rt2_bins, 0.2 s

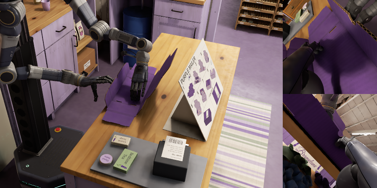R 435 -54 881, 79 -20 -58, 61 12 78, 96, tips 15 -36 106, 21 125 109, 4 129 108, -12 130 105, -31 125 83. L 585 -5 898, 9 -1 -100, -9 100 -1, 96, tips 15 37 105, 20 -130 106, 3 -132 107, -13 -131 104, -30 -124 85. Base. Camera 983 -1215 1810, -24 77 -59, 94 33 4

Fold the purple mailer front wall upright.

0 148 128 130 129 140 131 0 128 128 128 128 128 128 128 129 127 128 128 128 128 128 128 128 128 128 128 128 128 0 128 128 128 128 128 128 128 128 128 128 128 128 128 128 128 128 128 128
